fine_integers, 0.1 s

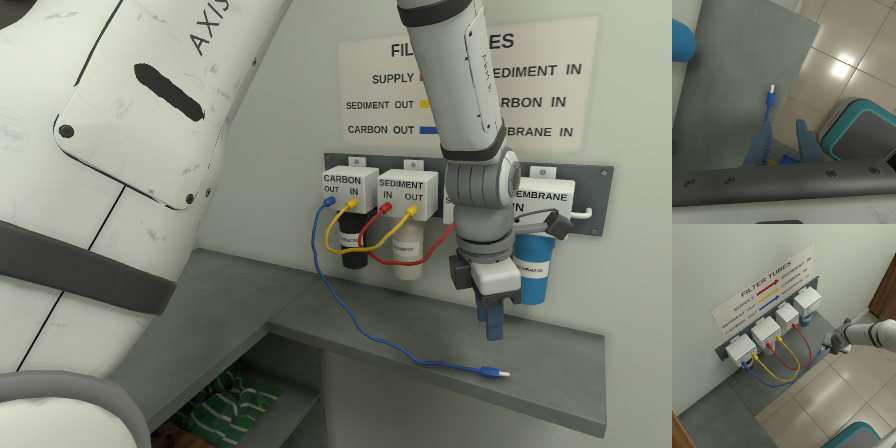R 576 -58 134, 19 -5 -98, -80 -59 -12, 29. Camera 59 -200 483, 74 58 -35, 60 -80 -6
57571,-5769,13414,-27496,13974,-2897,2851

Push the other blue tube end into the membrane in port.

58977,-6907,8990,-26502,16043,-2950,2851
